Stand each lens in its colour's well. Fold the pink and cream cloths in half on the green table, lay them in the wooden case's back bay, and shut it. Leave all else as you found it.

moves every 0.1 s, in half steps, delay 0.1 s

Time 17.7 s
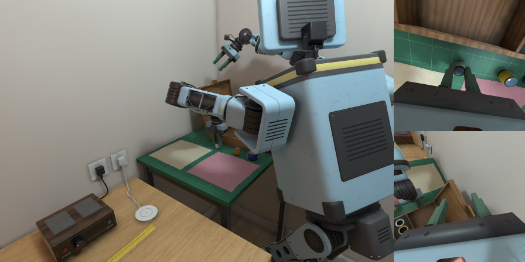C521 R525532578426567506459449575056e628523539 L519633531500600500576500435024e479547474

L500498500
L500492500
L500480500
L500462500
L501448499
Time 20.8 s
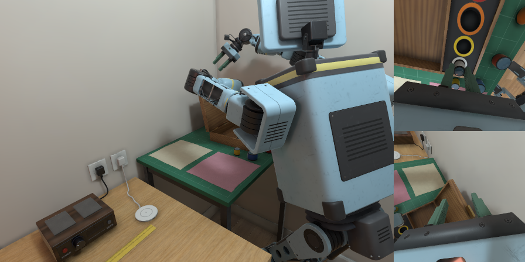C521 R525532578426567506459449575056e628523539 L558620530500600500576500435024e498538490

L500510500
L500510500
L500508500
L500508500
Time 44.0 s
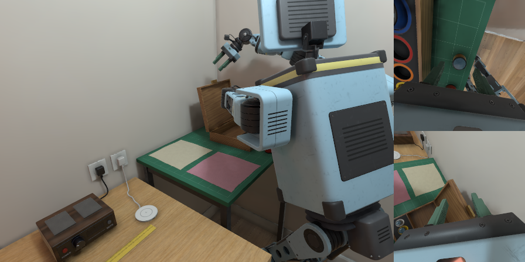C521 R525532577426567506459449575056e628523539 L607625535500600500576500435068e536562506

L500504500
L501510501500500500492
L501518501
L501526501500500500488
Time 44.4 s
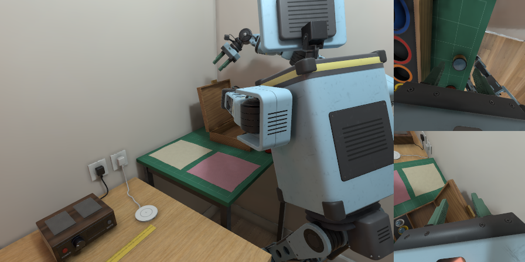C521 R525532577426567506459449575056e628523539 L607626536500600501576501435060e536562506

L501528501
L501528501
L500520500
L500514500
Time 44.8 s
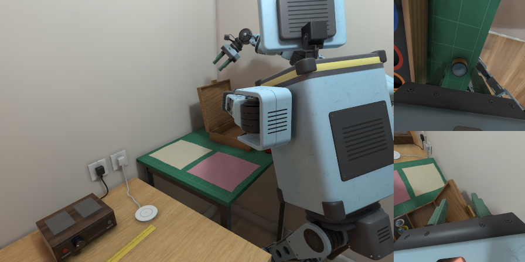C521 R525532578426567506459449575056e628523539 L607632536500600500576501435054e537565506

hold
L500502500500500500497
L500500500500500500473
hold
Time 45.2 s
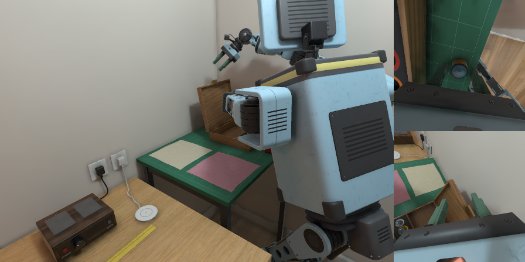C521 R525532578426567506459449575056e628523539 L607634536500600500576501435047e537566506

hold
hold
L500498500
L500492500
L500480500
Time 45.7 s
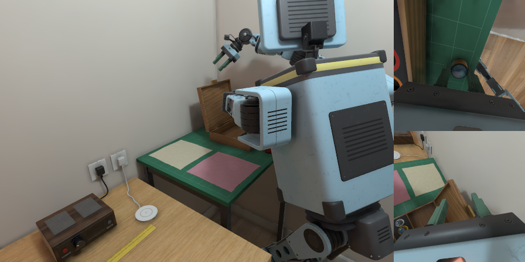C521 R525532578426567506459449575056e628523539 L607633536500600500576501435036e537566506

L500464500
L499450501
L492438503
L485436505
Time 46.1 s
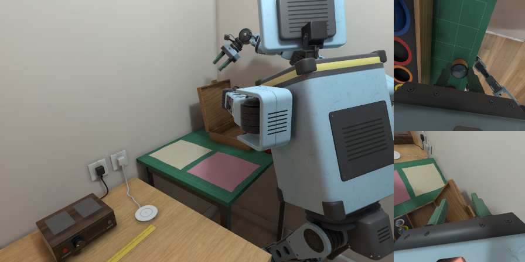C521 R525532578426567506459449575056e628523539 L607624536500600501576500435036e537562506

L468444513
L449458521
L430474527
L416486533
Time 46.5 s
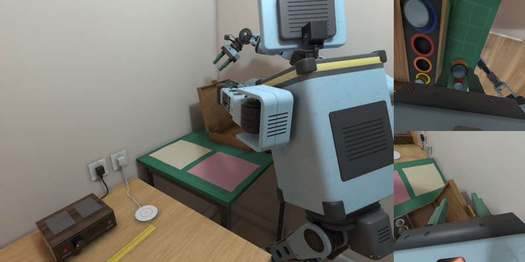C521 R525532578426567506459449575056e628523539 L596613540500600501576500435036e527555505

L413494535
L417498534497500500500
L433506527
L451514519500500500500
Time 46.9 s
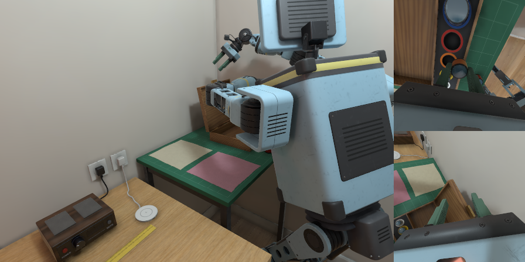C521 R525532578426567506459449575056e628523539 L578613547500600499576499435036e516555502

L469520512
L486520506
L496518501
L499512501
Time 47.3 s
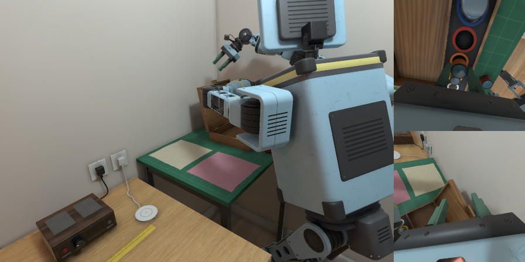C521 R525532578426567506459449575056e628523539 L574617549500600499576500435036e514558501

L500506500
hold
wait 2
L500502500
L500506500
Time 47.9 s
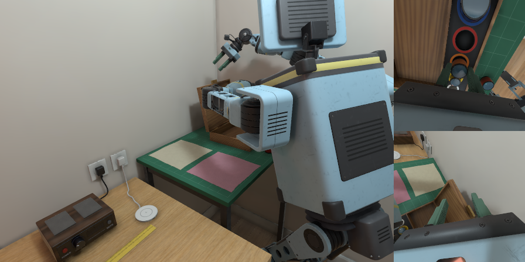C521 R525532578426567506459449575056e628523539 L574618549500600500576500435036e514558501

L501508501
L501508501
L500508500
L500510500
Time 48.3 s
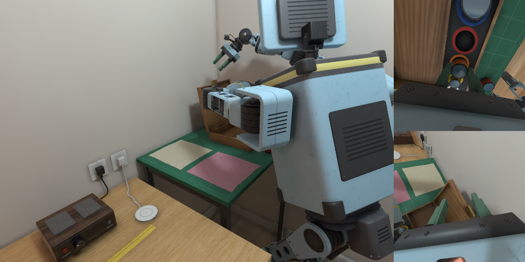C521 R525532578426567506459449575056e628523539 L574619549500600499576500435036e514559501

L500510500
L500508500
L500508500
L500510500
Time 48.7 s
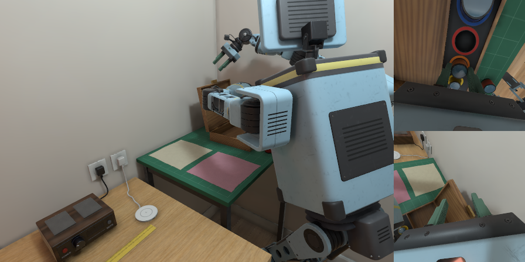C521 R525532578426567506459449575056e628523539 L574621549500600500576500435036e514560501

L500510500
L500508500
L500508500
L500510500
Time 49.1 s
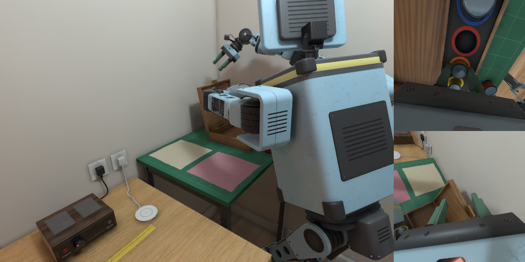C521 R525532578426567506459449575056e628523539 L574623549500600499576500435036e514561501

hold
L500500500
hold
hold
